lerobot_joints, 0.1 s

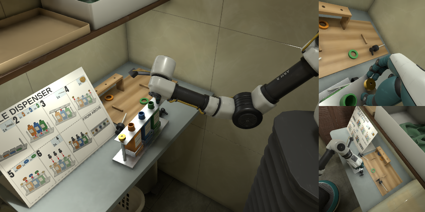R joints 29 4 82 -33 -102 71, 505 -365 139, 0 0 -100, 12 -99 0, 34, tips 16 22 125, 24 71 125, 7 71 125, -10 40 66, -21 39 59. Torso joints 450. Base. Camera 431 510 808, 6 -77 -63, -100 -8 0
{"j1.pos": 29.2, "j2.pos": 4.5, "j3.pos": 82.0, "j4.pos": -33.3, "j5.pos": -102.4, "j6.pos": 71.2, "grip.pos": 36, "thumb_x.pos": 16.5, "thumb_y.pos": 21.9, "thumb_z.pos": 124.8, "index_x.pos": 23.8, "index_y.pos": 71.0, "index_z.pos": 125.3, "middle_x.pos": 6.7, "middle_y.pos": 71.4, "middle_z.pos": 124.9, "ring_x.pos": -9.8, "ring_y.pos": 40.4, "ring_z.pos": 66.0, "little_x.pos": -21.2, "little_y.pos": 39.0, "little_z.pos": 59.2, "t1.pos": 449.8, "forward.pos": 0.0, "left.pos": 0.0, "turn_left.pos": 0.0}

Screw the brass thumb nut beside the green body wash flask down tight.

{"j1.pos": 24.2, "j2.pos": 6.8, "j3.pos": 90.3, "j4.pos": -26.7, "j5.pos": -95.4, "j6.pos": 55.8, "grip.pos": 35, "thumb_x.pos": 14.4, "thumb_y.pos": 22.6, "thumb_z.pos": 124.8, "index_x.pos": 23.3, "index_y.pos": 71.6, "index_z.pos": 125.3, "middle_x.pos": 6.5, "middle_y.pos": 71.8, "middle_z.pos": 125.0, "ring_x.pos": -9.8, "ring_y.pos": 40.5, "ring_z.pos": 66.1, "little_x.pos": -21.2, "little_y.pos": 38.9, "little_z.pos": 58.4, "t1.pos": 449.8, "forward.pos": -0.2, "left.pos": -0.1, "turn_left.pos": 0.0}
